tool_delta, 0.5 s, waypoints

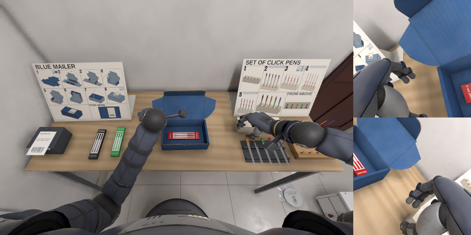R 284 528 312, -8 98 16, -44 -18 88, 32, tips 15 23 125, 23 70 126, 7 70 125, -10 40 66, -21 39 60. L -106 550 349, -11 99 -1, 32 3 -95, 68, tips 15 -5 124, 24 -89 125, 6 -88 125, -10 -41 65, -22 -40 59. Base. Head 0 54. Camera 671, 0 81 58, 100 0 0

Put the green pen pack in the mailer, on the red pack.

R500500500500500500499t500500500i500500500m500500500r500500500l501500500 L390473544495505433499t500500500i500499500m500500500r500500501l500501501 B500500500
